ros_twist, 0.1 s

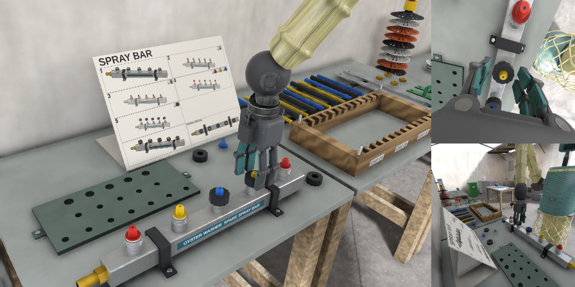R 632 -93 113, 0 0 -100, -97 24 0, 54. Base. Camera 273 530 613, 52 -68 -52, -77 -63 6

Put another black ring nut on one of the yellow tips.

twist: {linear: {x: 0.006, y: 0.001, z: 0.002}, angular: {x: 0.01, y: -0.05, z: -0.03}}
gripper: {position: 0.054}
cmd_vel: {linear: {x: 0.000, y: 0.000}, angular: {z: 0.00}}
